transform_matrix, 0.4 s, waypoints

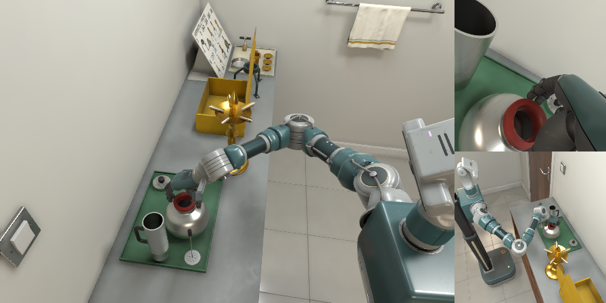R 565 -268 143, -1 0 -100, 97 -25 -1, 79, tips 15 0 124, 24 94 125, 6 94 125, -10 41 62, -22 41 55. Base. Camera 410 342 992, 3 -71 -71, -100 -7 3
matrix: 0.253 0.967 -0.006 0.565 0.967 -0.253 -0.003 -0.268 -0.005 -0.005 -1.000 0.143; gripper: 0.079; thumb: 0.015 0.000 0.124; index: 0.024 0.094 0.125; middle: 0.006 0.094 0.125; ring: -0.010 0.041 0.062; little: -0.022 0.041 0.055
base: 0.000 0.000 0.000

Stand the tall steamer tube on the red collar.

matrix: 0.253 0.967 -0.006 0.575 0.967 -0.253 -0.003 -0.251 -0.005 -0.005 -1.000 0.193; gripper: 0.077; thumb: 0.015 0.001 0.124; index: 0.023 0.093 0.125; middle: 0.006 0.093 0.125; ring: -0.010 0.041 0.066; little: -0.021 0.039 0.058
